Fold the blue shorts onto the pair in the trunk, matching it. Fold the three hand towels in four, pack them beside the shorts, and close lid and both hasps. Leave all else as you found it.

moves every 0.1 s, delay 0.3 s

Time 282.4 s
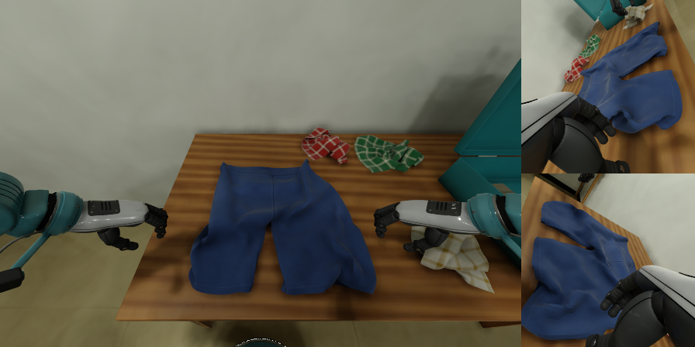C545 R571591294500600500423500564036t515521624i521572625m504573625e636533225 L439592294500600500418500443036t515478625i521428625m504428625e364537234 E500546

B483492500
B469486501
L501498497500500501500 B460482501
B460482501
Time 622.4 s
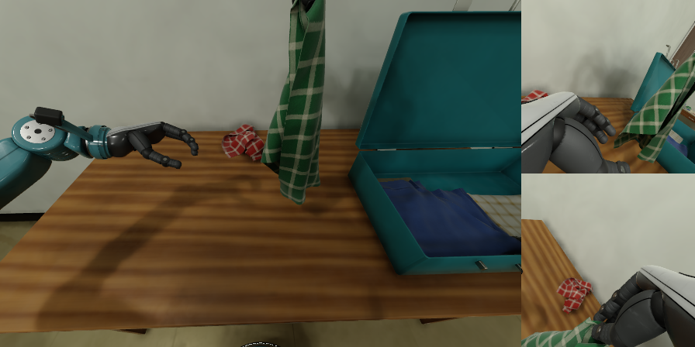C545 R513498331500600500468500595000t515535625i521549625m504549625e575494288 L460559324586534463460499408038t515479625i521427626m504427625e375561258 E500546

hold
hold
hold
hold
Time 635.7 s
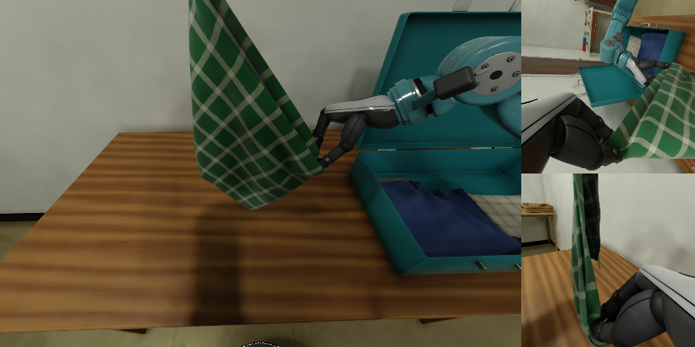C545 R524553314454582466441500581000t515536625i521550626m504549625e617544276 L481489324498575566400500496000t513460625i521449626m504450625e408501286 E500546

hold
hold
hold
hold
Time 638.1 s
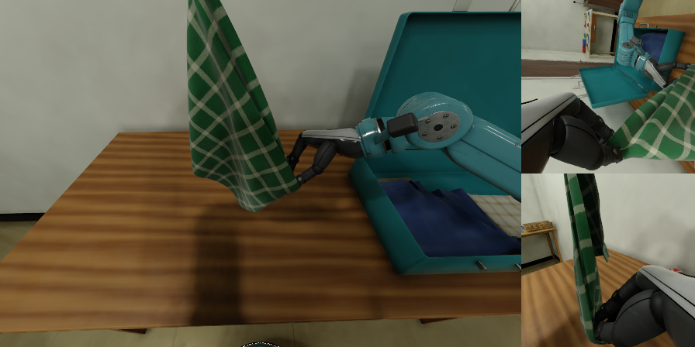C545 R514562311441571460444500583000t515536625i521550626m504548625e616553275 L481489324498574567400500497000t514460625i521449626m504450625e408502286 E500546

Rt500484500i500519500m500520501
Rt499481500i499518500m500515500
Ri500513499m500513500
Rt500495500
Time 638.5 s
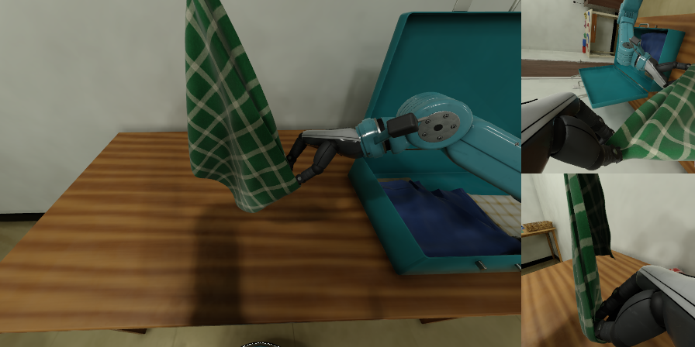C545 R514562311441571460444500583001t516537624i521554626m504553625e616553275 L481489324498574567400500497000t514460625i521449626m504450625e408502286 E500546

hold
Rt500501500
hold
Ri500499500
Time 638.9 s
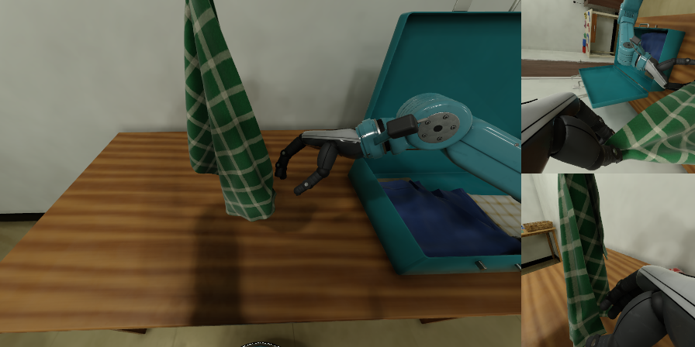C545 R514563311441571461444500583038t515519624i521573626m504572626e616553275 L480489324498574567400500497000t514460625i521449626m504450625e408501286 E500546

hold
hold
hold
hold
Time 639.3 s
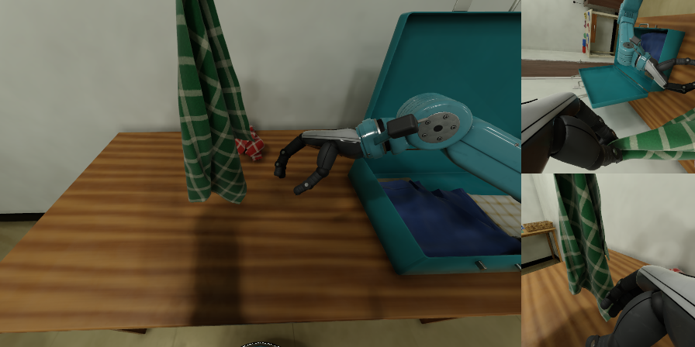C545 R514563311441571461444500583038t515520624i521574625m504573626e616553275 L480489324498574567400500497000t514460625i521449626m504450625e408501286 E500546

hold
hold
hold
hold
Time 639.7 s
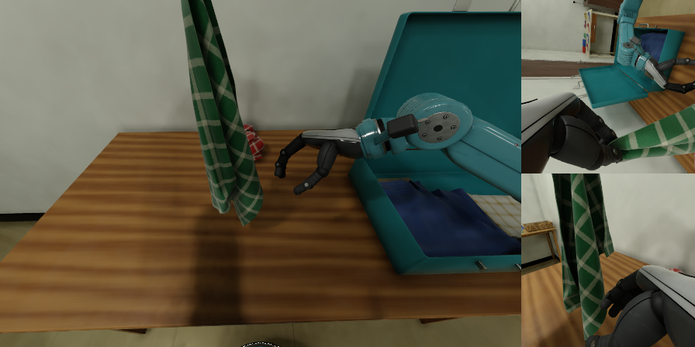C545 R514563311441571461444500583038t515520624i521573625m504573626e616553275 L480489324498574567400500497000t514460625i521449626m504450625e408501286 E500546

hold
hold
hold
hold
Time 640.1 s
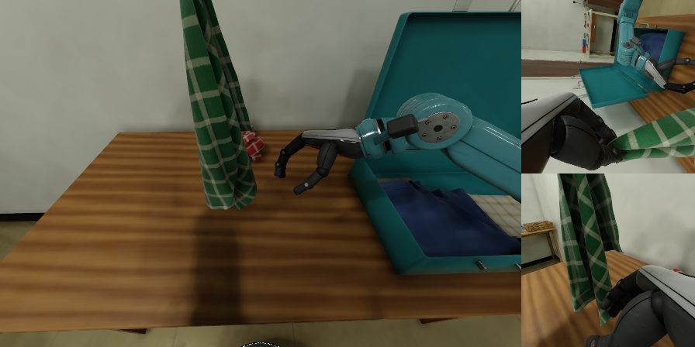C545 R514563311441571461444500583038t515520624i521573625m504573626e616553275 L481489324498574567400500497000t514460625i521449626m504450625e408501286 E500546

R505502501498502503500
R510505503497503506500
R515508505495504510500
R517509506493506512500
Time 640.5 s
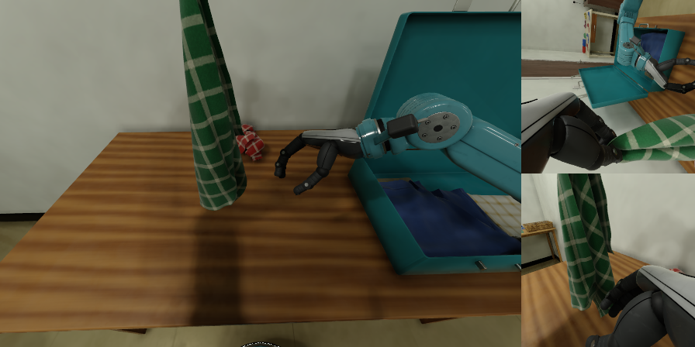C545 R514563311441571461444500583038t515520624i521573625m504573626e616553275 L480489324498574567400500497000t514460625i521449626m504450625e408501286 E500546

R519510506492506513500
R519509506493506513500
R519510506493506513500
R519509506493506513500
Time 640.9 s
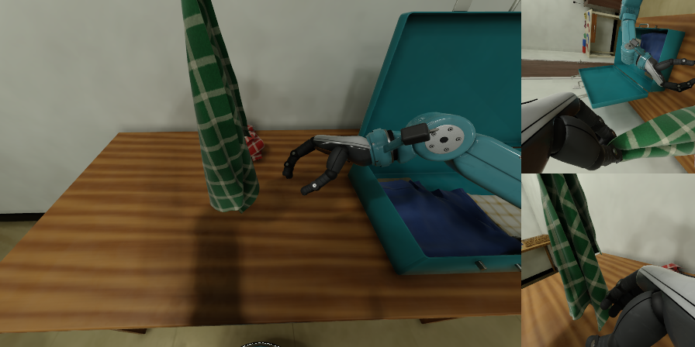C545 R519565313431560460449499586038t515520624i521573625m504573626e620556268 L480489324498574567400500497000t514460625i521449626m504450625e408501286 E500546

R515507505494505510500
R510505503496504507500
R504503502
hold
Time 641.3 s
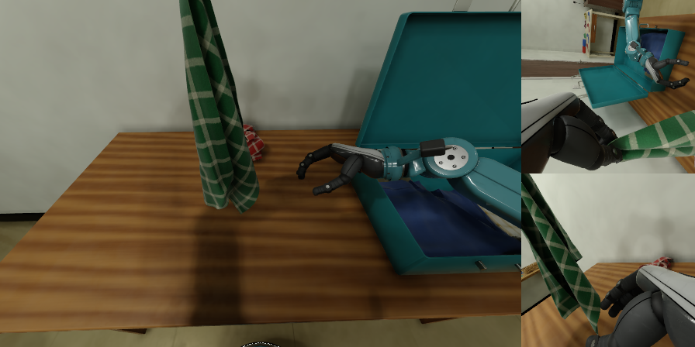C545 R526568315417541461457499590038t515520624i521573625m504573626e624560259 L480489324498574567400500497000t514460625i521449626m504450625e408501286 E500546

R500500500
hold
hold
hold
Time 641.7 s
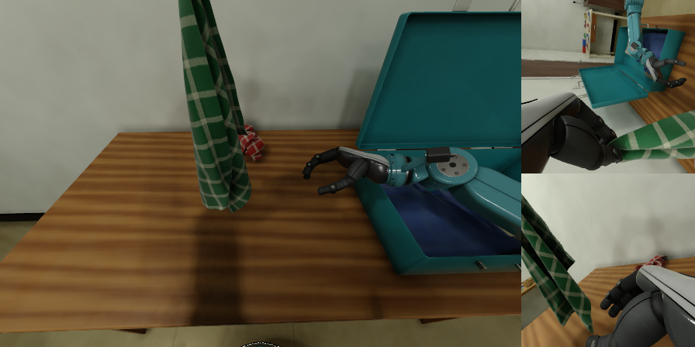C545 R529569316414534463461500592038t515520624i521573625m504573626e625562256 L480489324498574567400500497000t514460625i521449626m504450625e408501286 E500546

hold
R499499499
hold
hold
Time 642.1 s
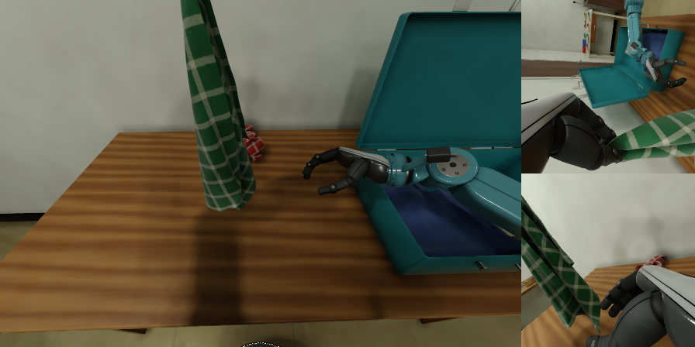C545 R529569316414534463460500592038t515520624i521573625m504573626e625562256 L480489324498574567400500497000t514460625i521449626m504450625e408501286 E500546

hold
hold
hold
hold
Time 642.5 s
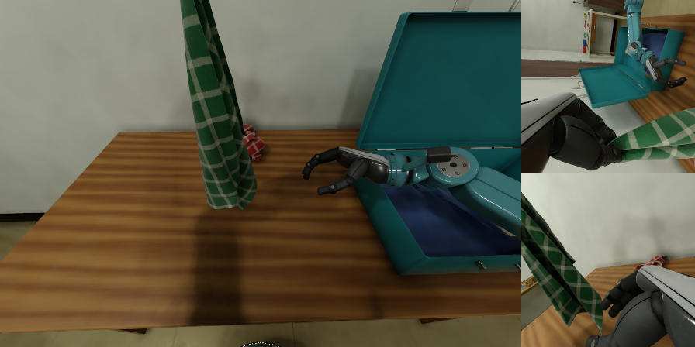C545 R529569316414535463460500592038t515520624i521573625m504573626e625562256 L480489324498574567400500497000t514460625i521449626m504450625e408501286 E500546

hold
hold
hold
hold
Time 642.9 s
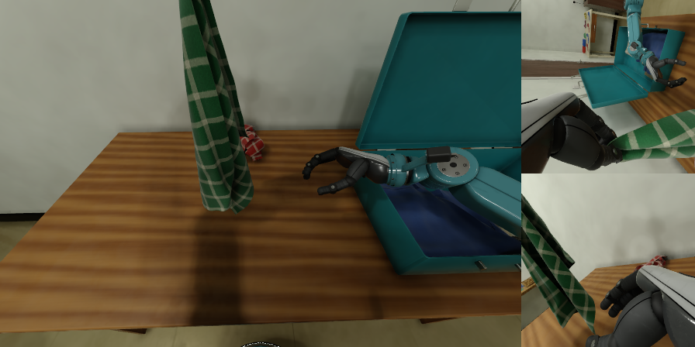C545 R529569316414535463460500592038t515520624i521573625m504573626e625562256 L480489324498574567400500497000t514460625i521449626m504450625e408501286 E500546

hold
hold
hold
hold
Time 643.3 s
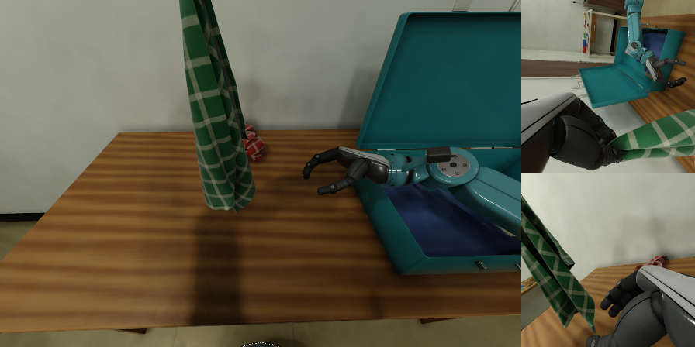C545 R529569316414535463460500592038t515520624i521573625m504573626e625562256 L480489324498574567400500497000t514460625i521449626m504450625e408501286 E500546

hold
hold
hold
hold
